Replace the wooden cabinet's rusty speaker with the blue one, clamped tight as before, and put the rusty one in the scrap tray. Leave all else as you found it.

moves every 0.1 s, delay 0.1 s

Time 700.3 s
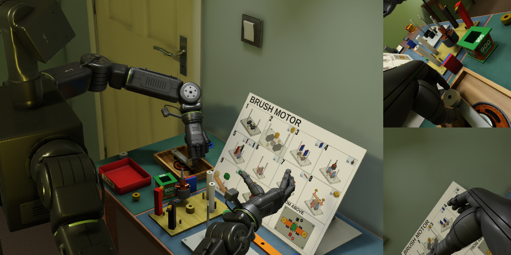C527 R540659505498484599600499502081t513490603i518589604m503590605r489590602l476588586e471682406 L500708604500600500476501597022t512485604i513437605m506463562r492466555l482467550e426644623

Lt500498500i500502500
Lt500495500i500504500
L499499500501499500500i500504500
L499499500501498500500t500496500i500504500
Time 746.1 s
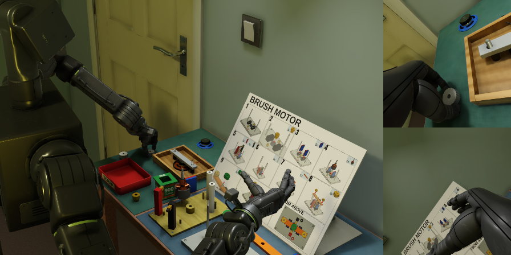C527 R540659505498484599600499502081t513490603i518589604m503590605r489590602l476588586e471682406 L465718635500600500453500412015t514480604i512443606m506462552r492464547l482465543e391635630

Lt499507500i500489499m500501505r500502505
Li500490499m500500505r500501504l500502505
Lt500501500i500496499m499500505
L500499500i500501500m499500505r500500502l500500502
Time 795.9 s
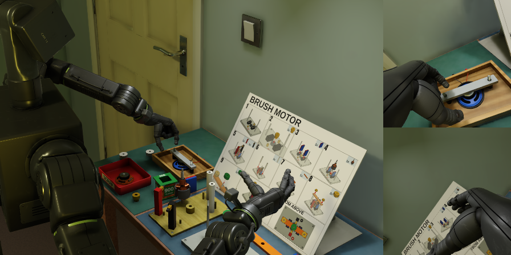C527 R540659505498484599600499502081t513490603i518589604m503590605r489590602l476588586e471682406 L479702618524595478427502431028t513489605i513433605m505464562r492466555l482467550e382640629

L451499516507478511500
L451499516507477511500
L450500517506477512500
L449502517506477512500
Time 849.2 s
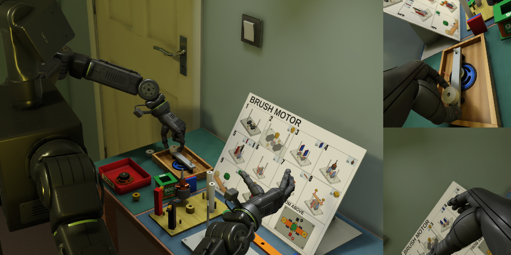C527 R540659505498484599600499502081t513490603i518589604m503590605r489590602l476588586e471682406 L484709626498600502406497535021t513484604i512437605m505464560r492466553l481467547e396637630

L501497497499458497500m500500501l500500501
L501497499500473497500m500500501l500500501
Lr500500501l500500501
Ll500500501
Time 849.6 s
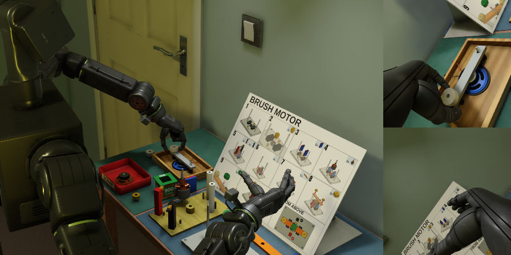C527 R540659505498484599600499502081t513490603i518589604m503590605r489590602l476588586e471682406 L485708625499600500401499487022t513484604i512437605m505464562r492466554l482467548e393635630

Ll500500501
hold
hold
Lt500497500i500503500l501500501
L500500500t500492500i500509500
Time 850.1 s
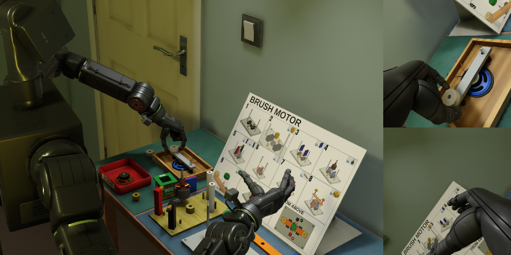C527 R540659505498484599600499502081t513490603i518589604m503590605r489590602l476588586e471682406 L485708625500600500401500483022t513484604i512437605m505463562r492466555l482467549e393636630

Lt500498500i500502500
L500500500500501500500t501489498i502511498m500500499r500500499l500500499
L499499500500502500500t500498500i500503500m500500501r500501500l500501500
L499499500500504500500t501488497i502513497m500500499r500500499l500500499
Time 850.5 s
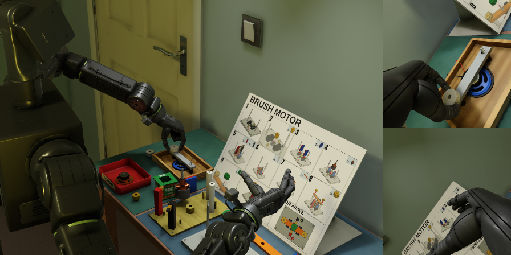C527 R540659505498484599600499502081t513490603i518589604m503590605r489590602l476588586e471682406 L485708625500600500401500484013t513479604i513443605m505463562r492466555l482467550e393636630

L499499500500510500500t502479493i503522492m500500497r500500497l500500498
L499500500500516501500t502474490i504526489m500500497l501500498
L499500500500525501500m500500497l501500498
L499500500500532500500t500478492i503523491m500500497r500500498l501500498
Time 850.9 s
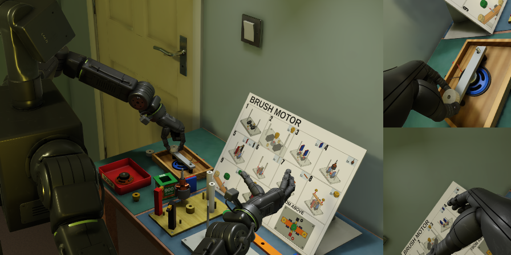C527 R540659505498484599600499502081t513490603i518589604m503590605r489590602l476588586e471682406 L485708625499600500400499495010t514477604i513444605m505463559r492466552l482467548e393635630

L500500500500537500500t500487496i502515495r500500498
L500500500500540499500t500484495i503517494m500500497r500500498l500500498
L500501499500542499500t500481494i504520493r500500498l500500498
L500501499499541499500t499478493i504522492m500500498r500500498
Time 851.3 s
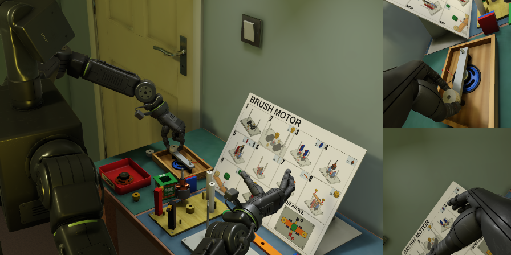C527 R540659505498484599600499502081t513490603i518589604m503590605r489590602l476588586e471682406 L485708626499600501406499534011t515477604i513444605m505463556r492466550l483467545e395636630

L500501499499535499500t499476491i504525490m500500498r500499498l500499498
L500501498499527499500t499474490i503526489m500499498
L499501498500517500500i503525489
L499500499500509500500r499499499l500499499
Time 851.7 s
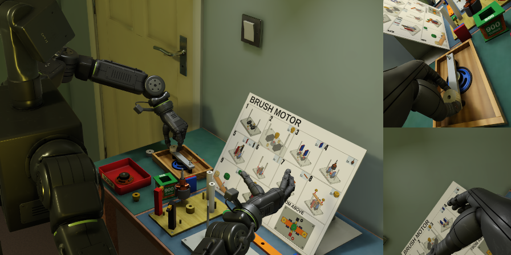C527 R540659505498484599600499502081t513490603i518589604m503590605r489590602l476588586e471682406 L485708626500600500424500565011t516477604i513446605m505463553r492465548l482466543e400640630

hold
hold
L499501499
Lt496474490r500499500
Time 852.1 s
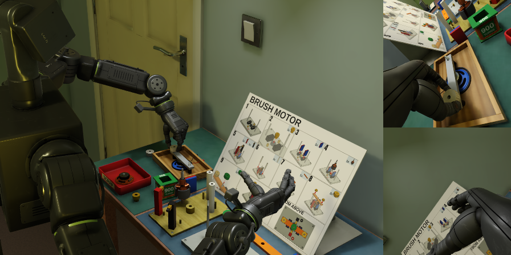C527 R540659505498484599600499502081t513490603i518589604m503590605r489590602l476588586e471682406 L485708626500600500428500569011t516477604i513445605m505462553r491465547l482465543e402641630

L499501499500498500500t498487496i502513496
L499500499500495500500t501500500i500501500r500501500
L499500499500493500500t500501500i500499500r500501500
Lt500501500i500499500
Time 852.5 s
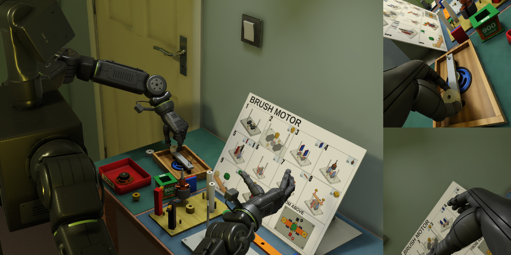C527 R540659505498484599600499502081t513490603i518589604m503590605r489590602l476588586e471682406 L485708625500600500426500567013t516479604i513444605m505462553r491465547l482465543e401640630

L499496500t500501500i500499500
L499489500t500502500i500498500
L497483500500496500500t498509500i500491500m500501503r500500503l500501501
L494480502500490500500t497509500i500490500m500501506r500501503l500502505
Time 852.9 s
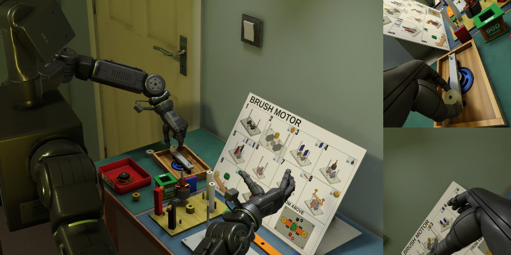C527 R540659505498484599600499502081t513490603i518589604m503590605r489590602l476588586e471682406 L485707626500600500423500564016t516481604i513441605m505462553r491465547l482465543e400640630

L490481504500483500500i500493500m500501506l500501504e481487502
L486485506500479500500t498503500m500500505r500501505
L483489507500476500500m500500504l501500501
L482493507500476500500l501500501
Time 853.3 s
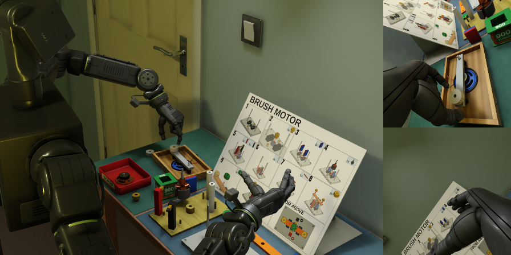C527 R540659505498484599600499502081t513490603i518589604m503590605r489590602l476588586e471682406 L482701627500600500413500549028t513489604i513433605m505464560r492467552l482467547e394636630

L482495507500475500500r500500502l500500501
L483497507500475500500l500500501
L484498507500475500500l500500501
L484499507500475500500l500500501
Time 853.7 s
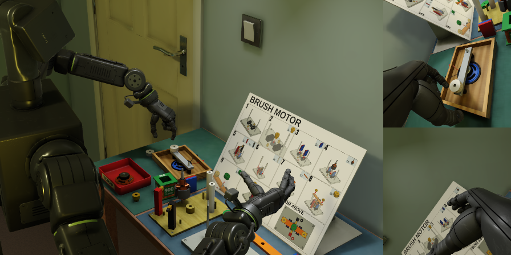C527 R540659505498484599600499502081t513490603i518589604m503590605r489590602l476588586e471682406 L476700630500600500403500523029t513489604i513433605m505464562r492467555l482467548e385635629

L484500507500475499500l500500501
L484502507500475499500
L484504507500475500500l501500501
L485506506500475500500
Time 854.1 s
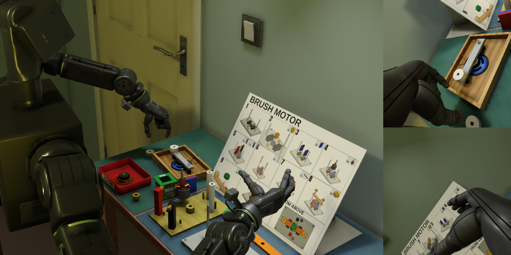C527 R540659505498484599600499502081t513490603i518589604m503590605r489590602l476588586e471682406 L471701632500600500400500496029t513489604i513433605m505464562r492467555l482467549e378635628

L486508506500475500500
L488511505500475500500
L489514505500474500500
L491517504500474500500
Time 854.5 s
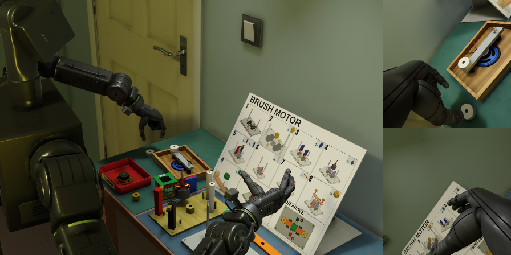C527 R540659505498484599600499502081t513490603i518589604m503590605r489590602l476588586e471682406 L467704634500600500405500469029t513489604i513433605m505464562r492467555l482467550e374636627

L493519503501475500500
L495520501501477499500
L497517500501482499500
L498511500500489499500
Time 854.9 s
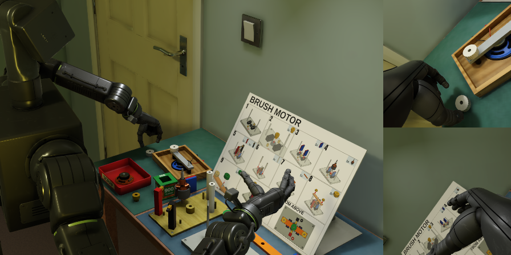C527 R540659505498484599600499502081t513490603i518589604m503590605r489590602l476588586e471682406 L465709635499600500415500447029t513489604i513433605m505464562r492467555l482467550e375638627

hold
L499501500500498500500
hold
hold
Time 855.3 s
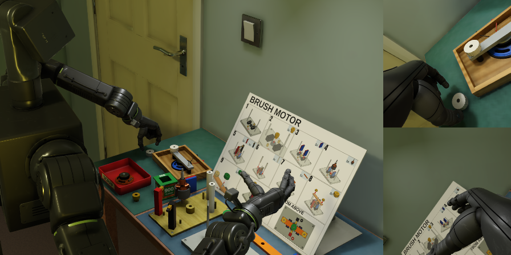C527 R540659505498484599600499502081t513490603i518589604m503590605r489590602l476588586e471682406 L465712635500600500421500439029t513489604i513433605m505464562r492467555l482467550e376638628

L499505498
L499510498
L499513498
L499512499
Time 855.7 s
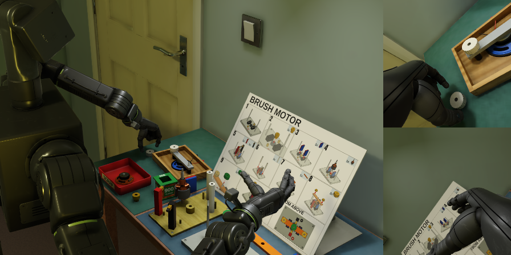C527 R540659505498484599600499502081t513490603i518589604m503590605r489590602l476588586e471682406 L465714635500600500421500439029t513489604i513433605m505464562r492467555l482467550e377639628

L499510499
L499507499
hold
hold
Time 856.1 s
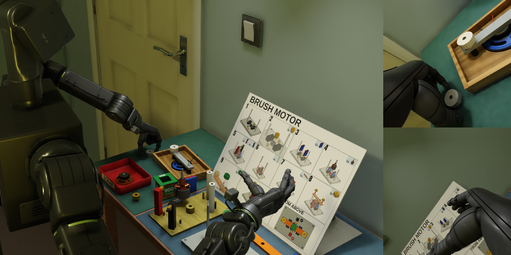C527 R540659505498484599600499502081t513490603i518589604m503590605r489590602l476588586e471682406 L465717635500600500421500439029t513489604i513433605m505464562r492467555l482467550e378639628

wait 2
Lt500494500i500505500
L500499500t500489500i500511500
Lt500488500i500512500
Lt500498500i500502500
